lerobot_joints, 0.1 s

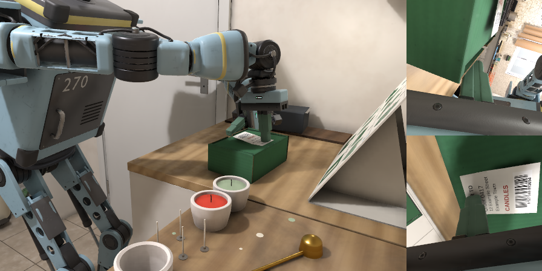R joints 109 -11 -84 38 74 -88 -24, 630 40 936, 13 -5 -99, -94 30 -14, 0. L joints 98 38 -96 71 -20 68 -14, 519 102 921, -28 -91 -31, -10 -29 95, 0. Torso joints 431. Base. Camera 749 -753 1185, -33 89 -30, 94 35 1
{"right_j1.pos": 109.1, "right_j2.pos": -10.9, "right_j3.pos": -83.7, "right_j4.pos": 37.5, "right_j5.pos": 74.0, "right_j6.pos": -87.6, "right_j7.pos": -24.3, "right_grip.pos": 0, "left_j1.pos": 97.9, "left_j2.pos": 38.1, "left_j3.pos": -95.5, "left_j4.pos": 71.5, "left_j5.pos": -19.7, "left_j6.pos": 68.0, "left_j7.pos": -13.8, "left_grip.pos": 0, "t1.pos": 431.3, "forward.pos": 0.0, "left.pos": 0.0, "turn_left.pos": 0.0}

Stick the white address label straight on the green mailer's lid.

{"right_j1.pos": 108.9, "right_j2.pos": -9.7, "right_j3.pos": -84.8, "right_j4.pos": 41.2, "right_j5.pos": 74.7, "right_j6.pos": -87.7, "right_j7.pos": -21.7, "right_grip.pos": 0, "left_j1.pos": 96.7, "left_j2.pos": 35.3, "left_j3.pos": -95.2, "left_j4.pos": 67.8, "left_j5.pos": -19.8, "left_j6.pos": 68.6, "left_j7.pos": -14.9, "left_grip.pos": 0, "t1.pos": 430.4, "forward.pos": 0.0, "left.pos": 0.0, "turn_left.pos": 0.0}
